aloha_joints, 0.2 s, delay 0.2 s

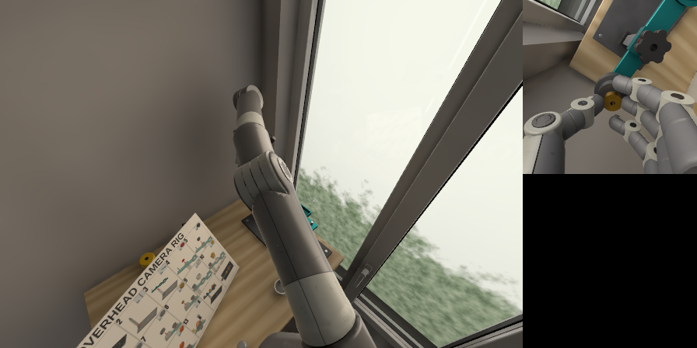R joints -36 55 -41 46 0 105 169, 733 255 274, 0 1 -100, -97 25 0, 21, tips 0 -19 175, 30 12 176, 0 25 180, -30 10 177. Torso joints 733. Base. Camera 24 162 831, 76 5 -65, 7 -100 0
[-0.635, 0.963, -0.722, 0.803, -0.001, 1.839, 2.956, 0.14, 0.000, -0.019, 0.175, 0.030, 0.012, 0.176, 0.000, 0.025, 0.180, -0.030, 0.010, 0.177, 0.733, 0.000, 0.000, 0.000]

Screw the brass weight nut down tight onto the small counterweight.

[-0.596, 0.946, -0.607, 0.790, -0.088, 1.824, 2.478, 0.22, 0.000, -0.028, 0.176, 0.030, 0.023, 0.177, 0.000, 0.031, 0.179, -0.030, 0.023, 0.178, 0.733, 0.000, 0.000, 0.000]
